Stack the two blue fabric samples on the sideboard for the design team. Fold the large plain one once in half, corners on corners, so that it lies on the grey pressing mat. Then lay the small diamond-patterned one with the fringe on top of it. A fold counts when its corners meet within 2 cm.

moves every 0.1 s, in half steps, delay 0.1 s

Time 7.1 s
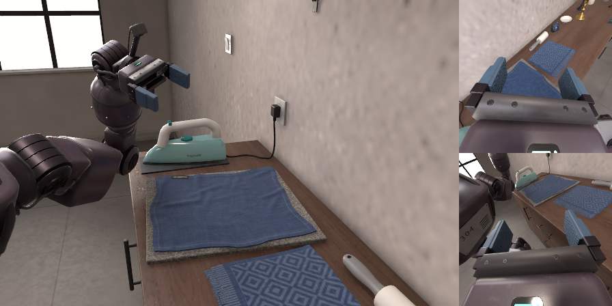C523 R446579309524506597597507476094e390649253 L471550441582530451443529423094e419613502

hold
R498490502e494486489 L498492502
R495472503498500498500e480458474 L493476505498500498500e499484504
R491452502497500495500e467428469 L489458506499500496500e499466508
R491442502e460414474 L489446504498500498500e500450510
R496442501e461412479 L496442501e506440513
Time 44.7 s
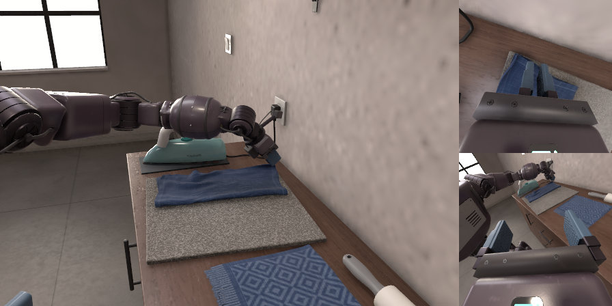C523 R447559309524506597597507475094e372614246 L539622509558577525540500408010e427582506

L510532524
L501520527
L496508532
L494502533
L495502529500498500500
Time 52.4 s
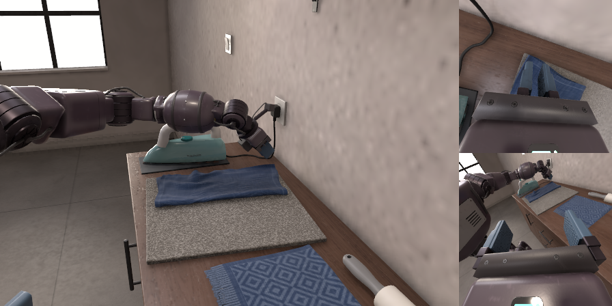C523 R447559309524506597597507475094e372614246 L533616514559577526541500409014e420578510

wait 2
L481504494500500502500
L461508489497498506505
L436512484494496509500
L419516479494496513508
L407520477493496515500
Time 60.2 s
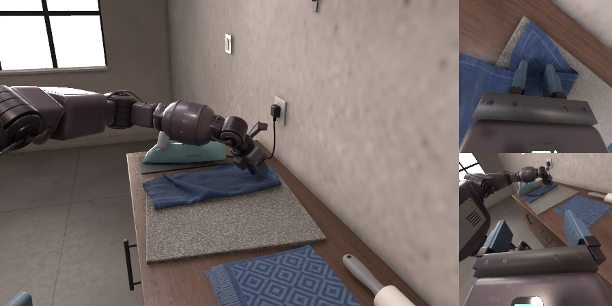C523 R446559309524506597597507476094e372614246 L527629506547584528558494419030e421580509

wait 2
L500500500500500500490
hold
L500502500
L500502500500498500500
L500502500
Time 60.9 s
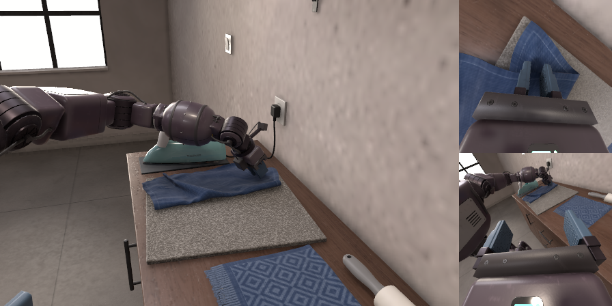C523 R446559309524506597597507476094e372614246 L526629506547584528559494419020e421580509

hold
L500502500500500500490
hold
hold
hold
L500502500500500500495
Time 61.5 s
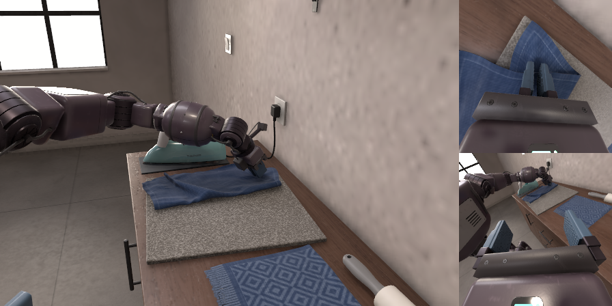C523 R446559309524506597597507476094e372614246 L526629506547584528559494420010e421580509

L500502500500500500495
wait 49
L502500500
hold
hold
L500500500
hold
hold
hold
hold
L502502500
L507502495500504500500
L512502488500508500500
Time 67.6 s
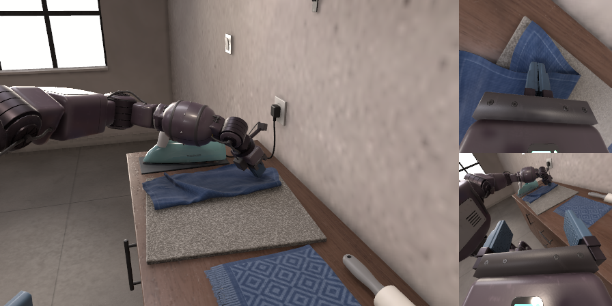C523 R446559309524506597597507476094e372614246 L527629505547584528558494419000e421580509

L515500484500510500500
L515500483500510500500
L515500483500510500500
L515500484500510500500
L515500484500510500500
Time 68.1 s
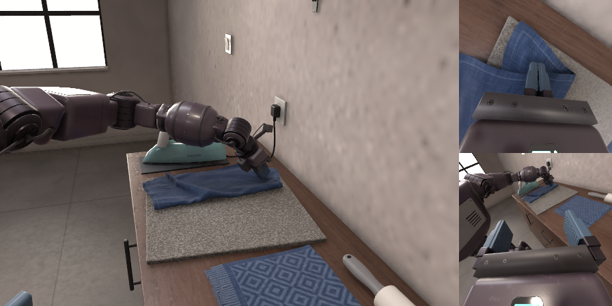C523 R446559309524506597597507475094e372614246 L530629502549584524551494414000e424579508

L515500484498510500500
L515500484498508500500
L515500484500508500500
L510500490
hold
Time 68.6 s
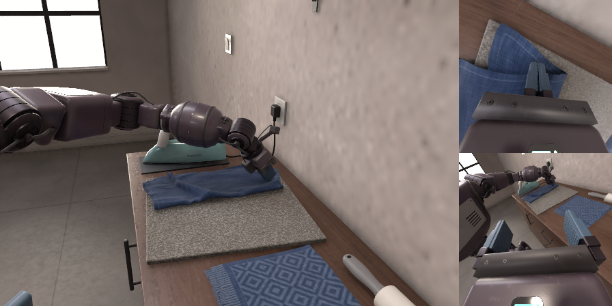C523 R447559309524506597597507476094e372614246 L534629498551584520544494411000e427579507

hold
hold
L502502500500502500500
L502502498
L505502493500502500500
L508502487500506498500
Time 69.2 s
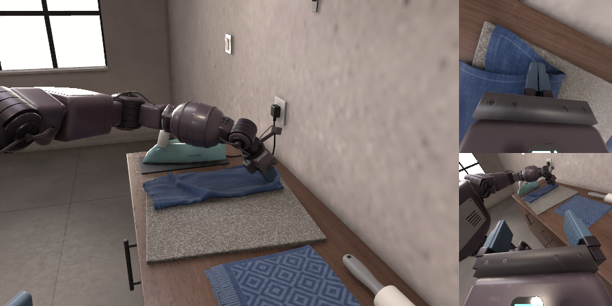C523 R446559309524506597597507475094e372614246 L535629497551584519543494410000e428579507

L511502484500508500500
L511502484500508500500
L513500484500508500500
L513500484500508500500
L511500484500508500500
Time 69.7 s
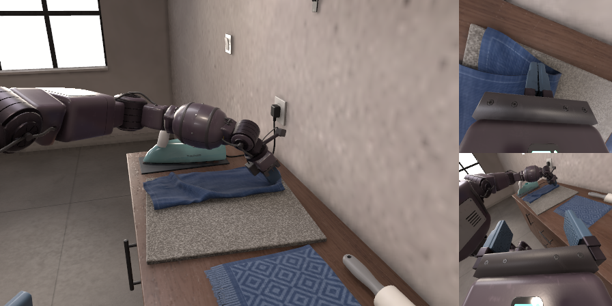C523 R446559309524506597597507475094e372614246 L538629493552584516537494407000e430580506

L511498484500506500500
L511498484498506500500
L511500484500508500500
L506502491
hold
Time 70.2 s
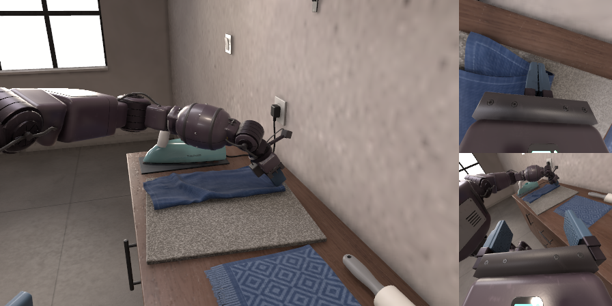C523 R447559309524506597597507476094e372614246 L540629489553584513531494405000e432580504

L500500500
hold
L500498500
L500486502
L497472504
L485468516500498500500
L470476531502494500500
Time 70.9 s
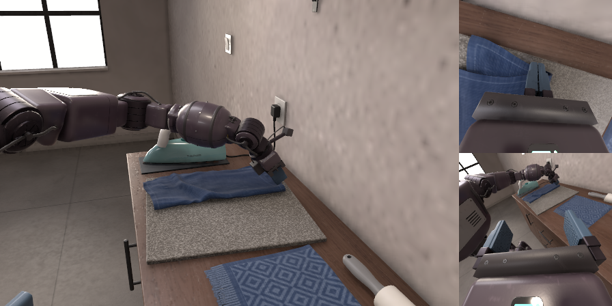C523 R447559309524506597597507476094e372614246 L540625490553584513531494405000e431577506

L459486543504490501500
L456494551506488503500
L456498551506490503500
L459502547504490503500
L467508537
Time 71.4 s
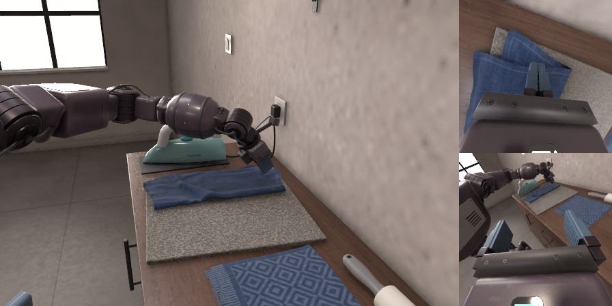C523 R447559309524506597597507476094e372614246 L529622501551584520539498408000e421575510

L477516526502496500500
L487520518
L490522512
L494522509
L497520504
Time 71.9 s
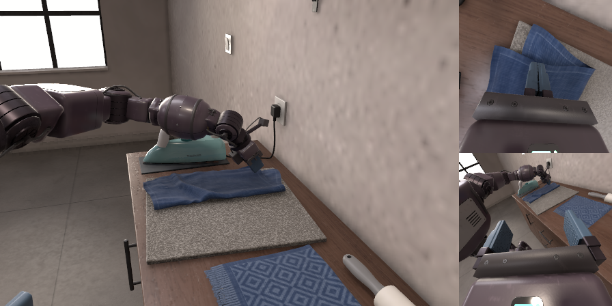C523 R447559309524506597597507476094e372614246 L524627507550584522542499409000e416577511

L500512500
hold
hold
hold
L500502500
L502502500
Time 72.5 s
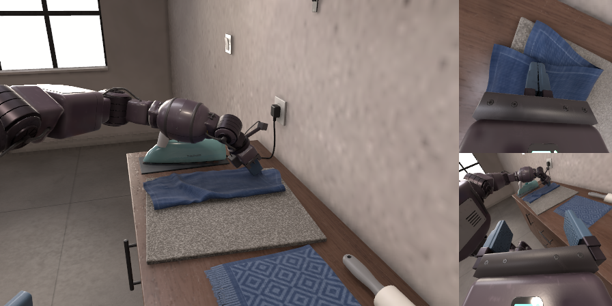C523 R447559309524506597597507476094e372614246 L524629507550584522542499409000e416578511

L507502495500502500500
L514500488500506500500
L517500485500506500500
L517500485500506500500
L517502485500506500500
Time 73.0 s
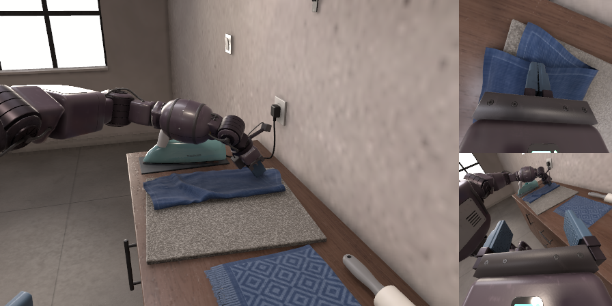C523 R446559309524506597597507475094e372614246 L528629504551584520537499407000e419578510

L517502485500506500500
L519500483500506500500
L517500483500506500500
L517500483500506500500
L517502485500506500500
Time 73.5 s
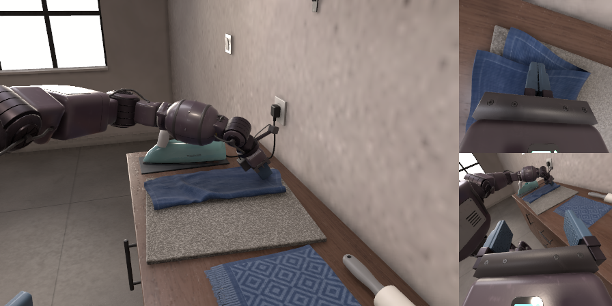C523 R446559309524506597597507475094e372614246 L532630500552584517532499405000e424578509

L519500485500506500500
L519500485500506500500
L515500483500506500500
L515498483500506500500
L515498484500506500500
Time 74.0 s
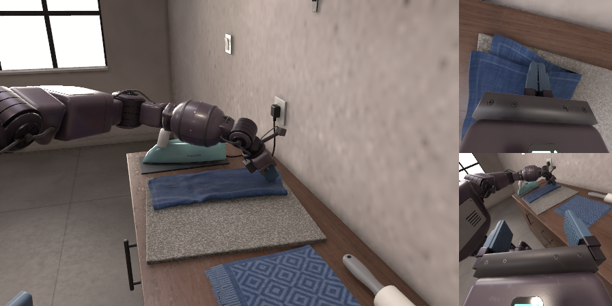C523 R446559309524506597597507475094e372614246 L536629496552584515528500404000e428578507

L517500487500506500500
L510500492
hold
L500500498
hold
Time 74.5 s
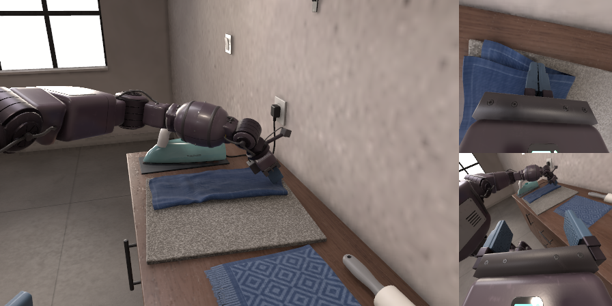C523 R446559309524506597597507475094e372614246 L538629494553584513525500403000e430578506

L500498500
L497484504
L493470505500498500500
L480472519500492500500
L467484535500482500500
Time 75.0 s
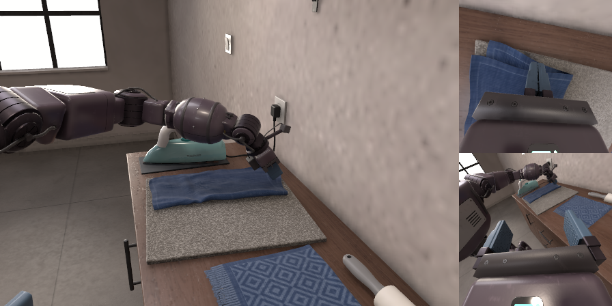C523 R447559309524506597597507476094e372614246 L537625496552584515527500404000e428576507

L459496543500478500500
L462502540500480500500
L470512531500488500500
L480520523
L490524512
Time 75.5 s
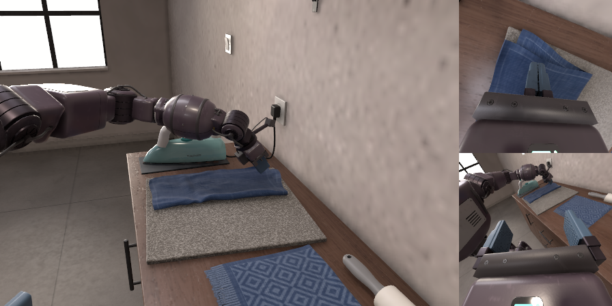C523 R446559309524506597597507476094e372614246 L528626505550584521540500408000e420576510

L495522505
L500514502
hold
L500500500
hold
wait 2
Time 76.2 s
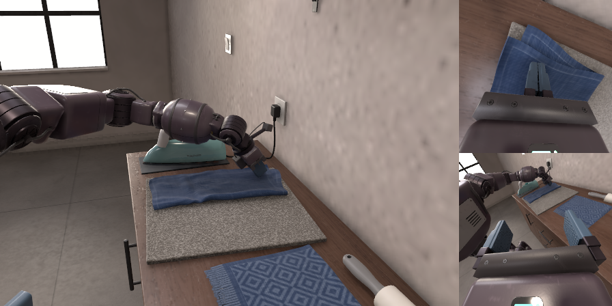C523 R447559309524506597597507476094e372614246 L527629506550584522540500408000e420578510

L502500498
L509500496500502500500
L516502491500504500500
L518502489500506500500
L518502489500506500500
L518500489500506500500
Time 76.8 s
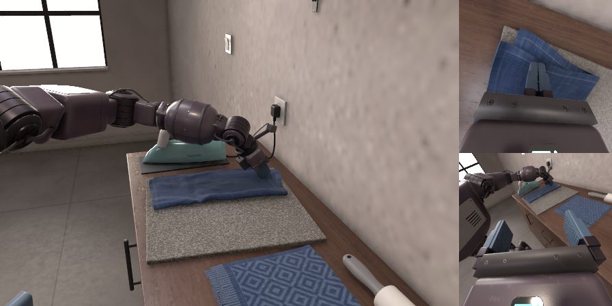C523 R446559309524506597597507475094e372614246 L531629504551584520537500407000e423578509

L521500488500506500500
L521500488500506500500
L521500488500504500500
L518502489500504500500
L518500489500506500500
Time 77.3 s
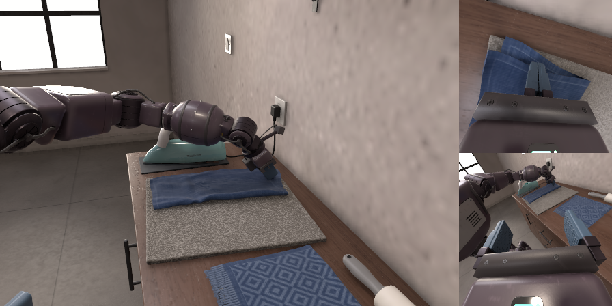C523 R446559309524506597597507475094e372614246 L536629500551584517532500405000e428578507

hold
L505500497
hold
hold
L499484504500500498510
L500468510501498496522
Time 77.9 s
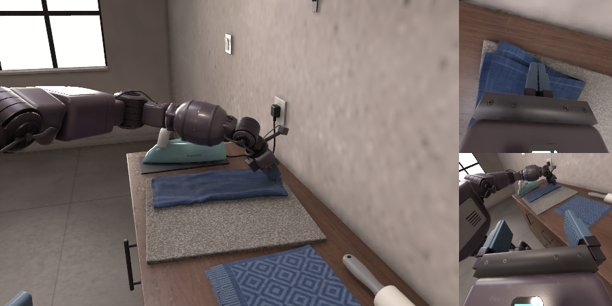C523 R447559309524506597597508476094e372614246 L537629500552584517531500405000e429578507

L499468528503492492500
L497480546506488487522
L498490553505486485500
L498492544505488487500
L498496524
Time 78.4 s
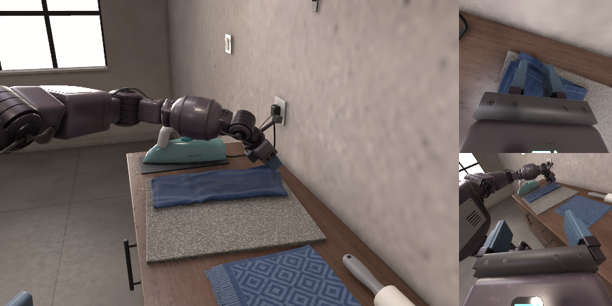C523 R446559309524506597597507476094e372614246 L537623510558577525539500408030e425577508

L501498508
hold
hold
hold
L500504502
L499508504
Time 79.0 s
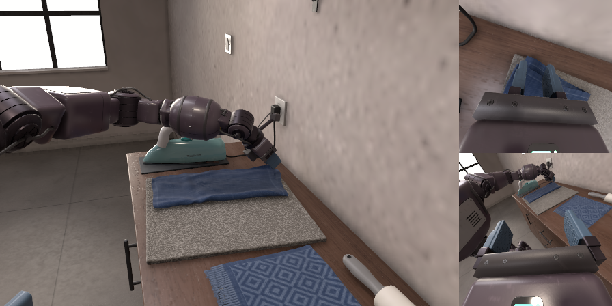C523 R446559309524506597597507476094e372614246 L537623511559577526540500408030e425577508

L499512506500498498500
L499510506
L499512504
L499512504
L499512504
